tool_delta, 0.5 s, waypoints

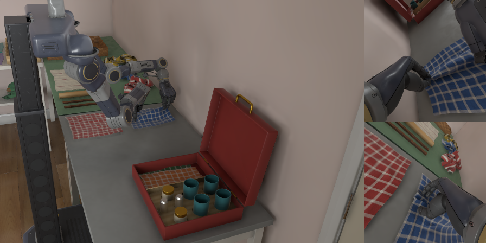R -215 937 1794, -1 100 2, -34 -2 94, 37, tips 15 21 124, 23 73 126, 6 72 125, -10 40 66, -21 39 60. L -46 899 1859, 0 100 0, -46 0 89, 0, tips 17 -38 124, 24 -49 125, 8 -48 125, -10 -43 56, -22 -41 51. Base. Camera 952, 3 47 88, 100 -5 0

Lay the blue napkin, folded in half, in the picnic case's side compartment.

R500500503500500500483t500505500i500489499m500491500r500500500l500500500 L499500500t500480492i497511495m498508496r499501500l500500500 B500500500
